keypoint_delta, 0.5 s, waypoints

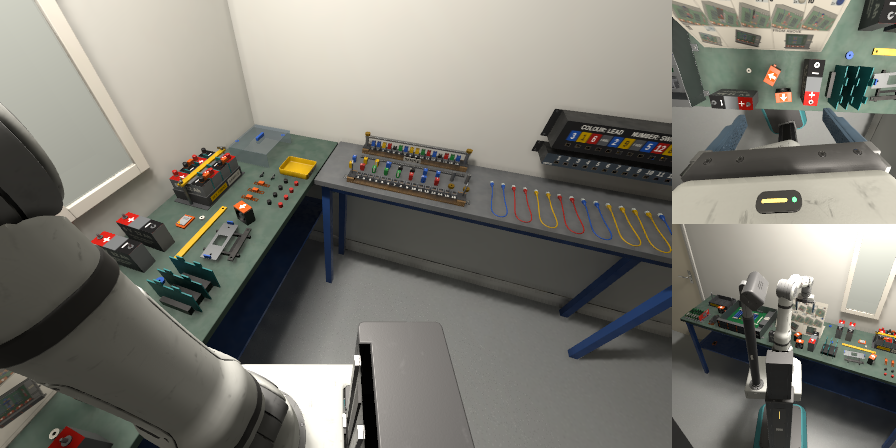R -521 403 213, 0 100 0, 21 0 98, 110. Base. Head -90 46. Camera 737, 0 72 70, 100 0 0

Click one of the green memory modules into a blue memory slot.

R500500498 B523500638
